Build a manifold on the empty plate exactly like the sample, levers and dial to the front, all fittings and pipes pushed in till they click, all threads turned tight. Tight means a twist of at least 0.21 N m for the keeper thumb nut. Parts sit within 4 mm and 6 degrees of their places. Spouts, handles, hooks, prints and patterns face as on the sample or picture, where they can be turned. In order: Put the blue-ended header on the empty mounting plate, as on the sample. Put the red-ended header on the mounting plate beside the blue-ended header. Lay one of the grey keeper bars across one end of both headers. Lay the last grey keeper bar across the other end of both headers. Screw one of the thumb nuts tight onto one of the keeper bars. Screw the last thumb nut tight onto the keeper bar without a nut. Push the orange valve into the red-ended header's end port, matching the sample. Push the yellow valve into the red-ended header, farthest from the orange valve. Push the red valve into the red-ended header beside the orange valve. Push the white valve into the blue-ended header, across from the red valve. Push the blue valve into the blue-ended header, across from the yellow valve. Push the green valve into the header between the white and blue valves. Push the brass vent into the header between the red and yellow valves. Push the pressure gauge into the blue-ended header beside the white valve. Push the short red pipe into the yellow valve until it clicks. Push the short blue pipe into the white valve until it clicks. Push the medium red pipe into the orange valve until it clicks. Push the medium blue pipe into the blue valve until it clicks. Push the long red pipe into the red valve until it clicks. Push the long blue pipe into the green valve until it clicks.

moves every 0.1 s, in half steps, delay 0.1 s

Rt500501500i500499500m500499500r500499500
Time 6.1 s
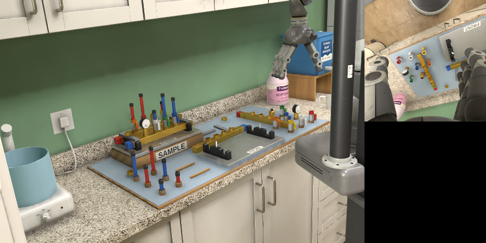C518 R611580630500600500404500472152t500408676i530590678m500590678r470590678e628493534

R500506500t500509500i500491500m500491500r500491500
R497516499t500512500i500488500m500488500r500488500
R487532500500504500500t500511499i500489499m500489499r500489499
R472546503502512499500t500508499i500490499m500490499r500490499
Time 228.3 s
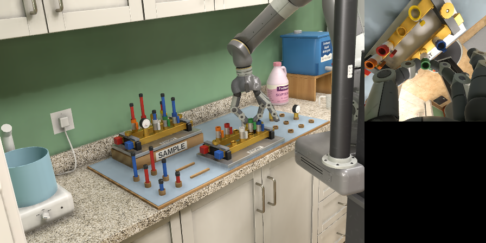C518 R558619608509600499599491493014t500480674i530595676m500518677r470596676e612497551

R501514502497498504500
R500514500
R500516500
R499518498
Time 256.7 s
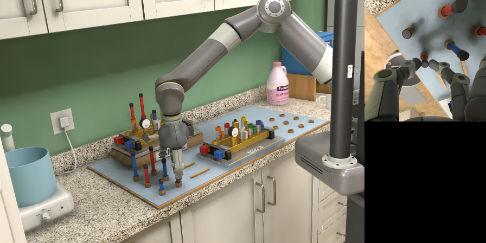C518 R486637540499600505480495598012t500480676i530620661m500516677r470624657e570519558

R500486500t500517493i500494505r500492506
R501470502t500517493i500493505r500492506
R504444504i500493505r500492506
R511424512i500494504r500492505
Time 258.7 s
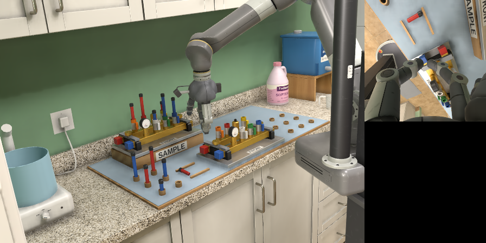C518 R513612575499600506481494598008t500483676i530625656m500515678r470624657e602501558

R495536498498470501500
R491536496499450503500m500503500
R491522496499438503500
R489508492497432504500
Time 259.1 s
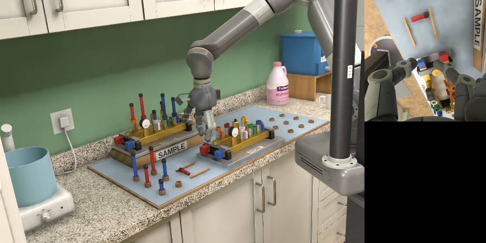C518 R512619575497600505460494592034t500470676i530625656m500528678r470625657e600503562

R488504495496432502500
R488504495498432501500
R488504495498430501500
R490504494496430502500e498518539
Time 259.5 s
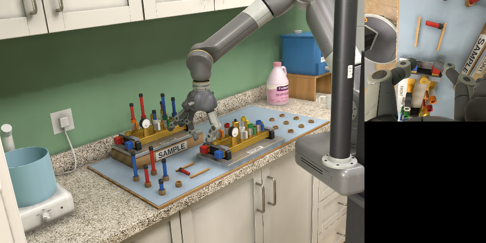C518 R509621573494600501420495560035t500470676i530625656m500528678r470625657e600505567

R490504494496430500500e495522543
R489506496497430499500e491524540
R486504494497430499500
R487504493497432499500
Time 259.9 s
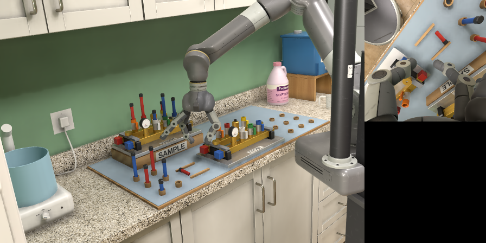C518 R507622572495600496401495510035t500470676i530625656m500528678r470625657e599509575

R488504495497432499500
R487506493499430498500
R487504493498430496500
R487504493498430496500
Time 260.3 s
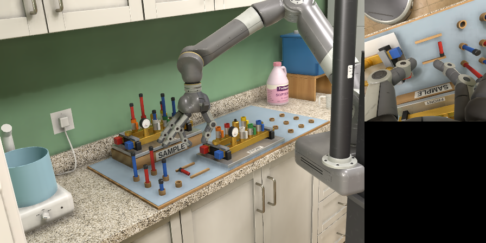C518 R504623571499600492407496464035t500470676i530625656m500528678r470625657e595515582

R487504493499430498500
R487504493499432498500
R487504493499432498500e472526512
R489506492501430497500e471526510
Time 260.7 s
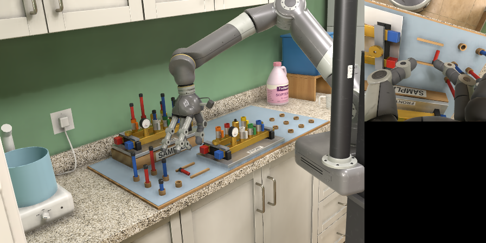C518 R502624569505600492439497421035t500470676i530625656m500528678r470625657e589520585

R487506493501430497500
R487504491501430497500
R487504491503430496500
R489504492503430496500
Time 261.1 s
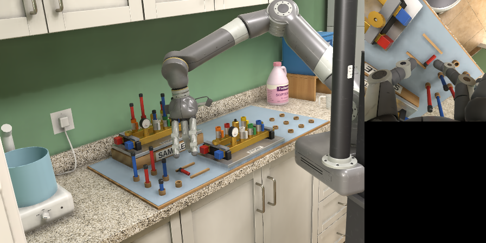C518 R498625567511599497494497400035t500469676i530625656m500528678r470625657e583525587

R489504492501432497500
R489504492502432499500
R489504492504430498500e487506496
R489504492504430498500
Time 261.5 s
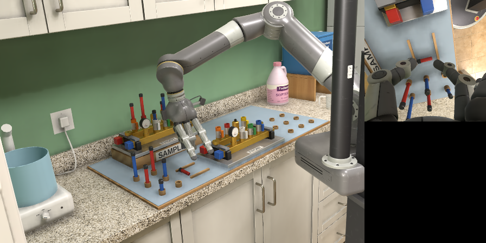C518 R496626566513599503540498408035t500469676i530625656m500528678r470625657e579527584

R489506492504430498500
R491506491503430501500
R491510491503432501500
R490522494503436501500e496510504
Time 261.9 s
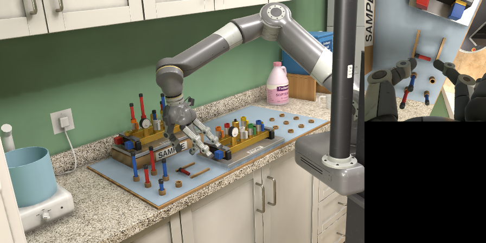C518 R493627564509599513585499448035t500469676i530625656m500528678r470625657e577527583

R490544494503446501500e490520512
R494556496503460501500e487524513
R498548496502478499500
R501530497
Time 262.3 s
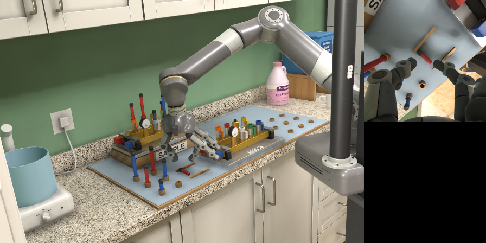C518 R491636563502598517599500486035t500469676i530625656m500528678r470625657e575531585

R500512500
hold
R500500500
hold
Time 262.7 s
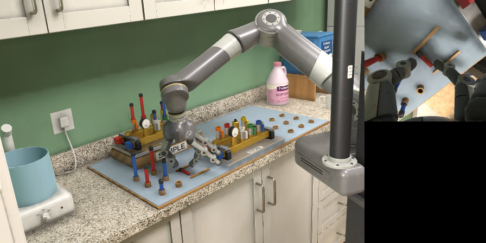C518 R491640563502598518599500490035t500469676i530625656m500528678r470625657e574533586

hold
R502506499
R504514498499500503500
R502522499
R502524499
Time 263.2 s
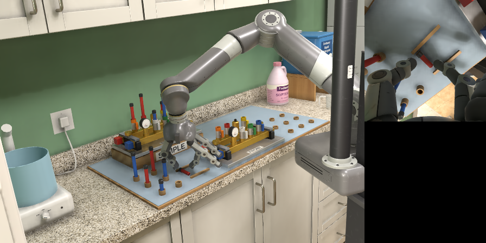C518 R491641563502598517599500489035t500469676i530625656m500528678r470625657e574533586

R501520497
R500512500
R501506502
hold
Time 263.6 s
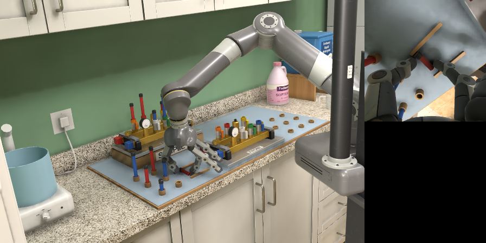C518 R491646562501599517599501489035t500469676i530625656m500528678r470625657e572535587

hold
Rt500508500m500492500
R501500502500502500500t500511500m500489500
R500500500500506500500t500511500m500488500
R500500500500508500500t500501500m500499500
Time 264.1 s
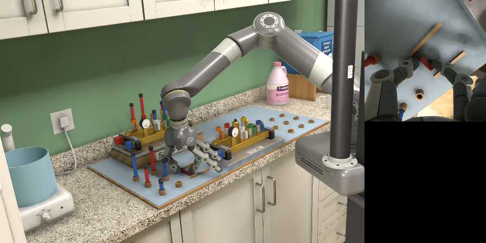C518 R492646562501599517599501488021t500476676i530625656m500521678r470625657e572535587

R499500498500510500500t500504499i500498502m500495498r500498502
R499500498500512500500t500507498i500494505m500491497r500493506
R499500498500516500500t500509498i500493506m500488496r500493506
R499500498500518500500t500504499i500492506m500495499r500492506
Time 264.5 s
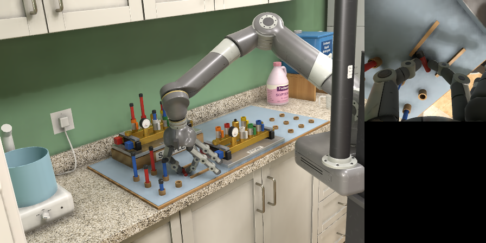C518 R491646562503599517598501480009t500481675i530621660m500514676r470621660e572535586

R497500499500522500500i500492506m500500501r500492506e491508500
R497500499500522500500t500501500i500492506r500492506
R499500498500514500500i500493505m500498499r500492505
Rt500502500i500492505m500496498r500494504
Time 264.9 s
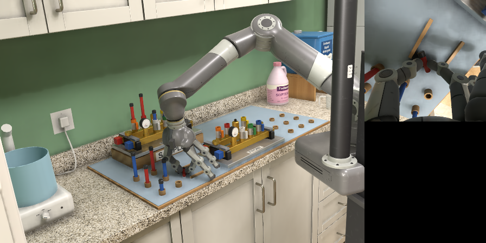C518 R491645562505599516594501465008t500483675i530612667m500514677r470611667e570536586

Ri500492505r500495503
Rt500503499m500496499r500495503
R500500500m500497499
R498500496499510498500t500502500i500500499m500498500r500499500
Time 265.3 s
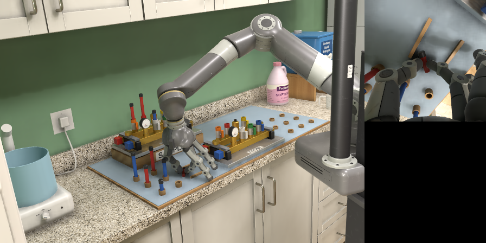C518 R491645562506599516593501464006t500483675i530604672m500513676r470605672e570536586

R494500492497522499500i500502499r500501499
R489500488496532502500i500503498r500503498
R487500484497540504500t500502499m500497499
R486500482496544502500t500503499i500499500m500495499r500500501
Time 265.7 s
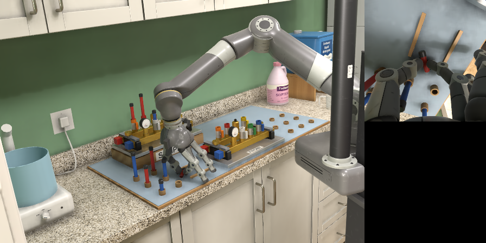C518 R490645560508599514587500450006t500483675i530605671m500513677r470605671e568537585

R486500480496546502500i500498501r500498501e488514499
R487500479496546504500t500503499m500495498e492514502
R489500479496542504500t500504499m500495498r500499500e493508499
R493500481497534504500i500502500r500502499e495504498
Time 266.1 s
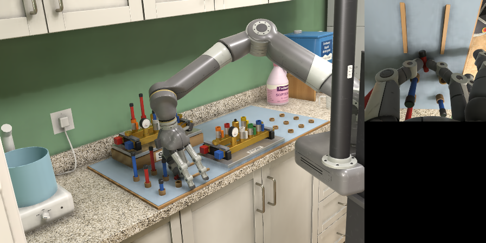C518 R486645555509599507561500421005t500483675i530604671m500512677r470603672e566540584

R495500487499524503500i500503499r500503498
R497500495498514501500
Ri500501499r500502499
R501500502500500500500
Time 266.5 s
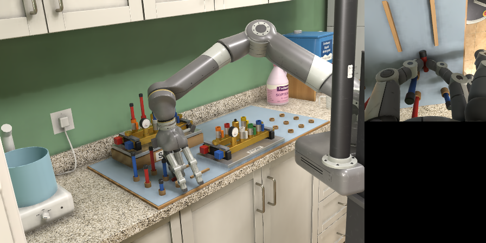C518 R485645553509599505548500412004t500484675i530607671m500512677r470606670e565540583

Ri500499500m500496499r500499501
R500500500t500502499m500498499
R500500500500498500500t500501500i500500501m500499500r500499500
Rt500499500i500501500m500501500r500501499
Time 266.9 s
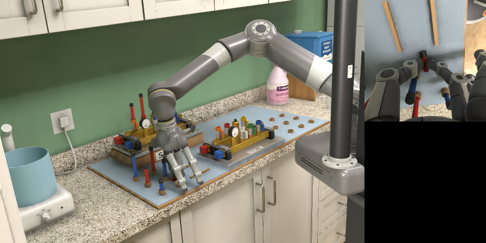C518 R485645553509599505548500412004t500484675i530606670m500512677r470606671e565540583

R500492500t500497500m500502500
R501484502499500503500t500496500m500503500
R504476504492494511500t500494500i500503498m500507500r500504498
R508472507484488517500t500494500i500510493m500507500r500510493
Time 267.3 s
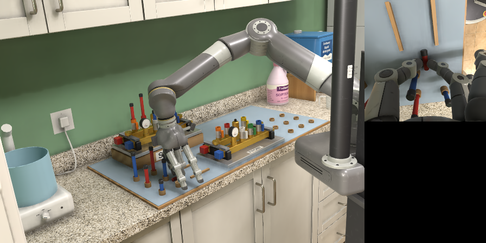C518 R485643553507600504549500413010t500481675i530607671m500514677r470607670e566539584

R512474510478484522500i500513491m500506501r500512491
R512480510475480526500t500497500i500513490m500504501r500512491
R508486507479484520500i500509493
R504490504484490513500r500505496
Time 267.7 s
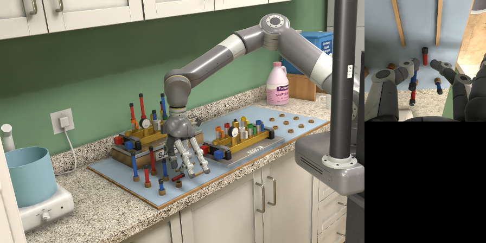C518 R487638555491599489560496420022t500476675i530621661m500521678r470621660e579537595

R501496502492494506500i500503497
R501498502497498504500i500502498m500501500
Rr500501499
R502500499
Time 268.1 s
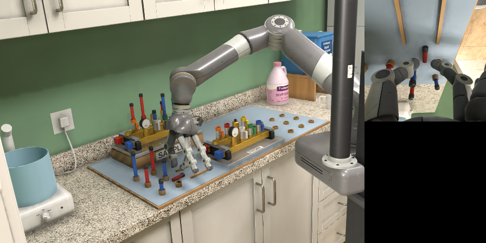C518 R487637555487598483563495423023t500476675i530624658m500522678r470624658e584539600

Rt500499500
Rt500490504m500510503
Rt500468507m500532506
Rt500447504m500553503
Rt500442497m500553497
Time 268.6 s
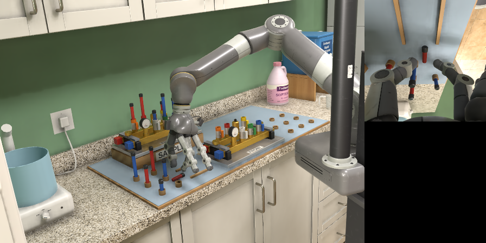C518 R488637555487598483563495423045t500466679i530624657m500534682r470624657e585539600

Rt500459494m500538494
hold
Rt500489496
hold
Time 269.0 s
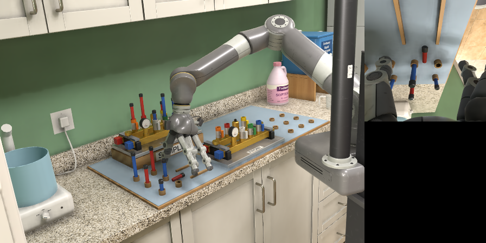C518 R488637555487598483563495423152t500412678i530624657m500588679r470624657e585539600

Rt500502499m500497500
R500494500t500511500m500489500
R499492498498500501500m500489500
R497500495492498506500t500510499m500490499e511520521
